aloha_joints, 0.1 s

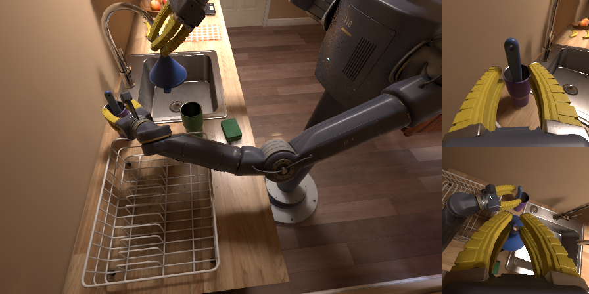R joints 114 32 -95 110 -145 102 46, 675 -129 1285, 72 -5 -69, 0 -100 8, 14. L joints 62 -1 -37 50 -103 48 -69, 852 -148 1095, 44 -88 -18, -89 -45 -1, 51. Camera 702 432 1596, -20 -52 -83, -94 35 1
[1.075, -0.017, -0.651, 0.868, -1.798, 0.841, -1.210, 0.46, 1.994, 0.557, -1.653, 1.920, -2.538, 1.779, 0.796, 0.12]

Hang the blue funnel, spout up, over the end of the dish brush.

[1.027, 0.096, -0.674, 1.065, -1.835, 0.861, -1.085, 0.45, 1.995, 0.557, -1.654, 1.920, -2.538, 1.779, 0.796, 0.07]
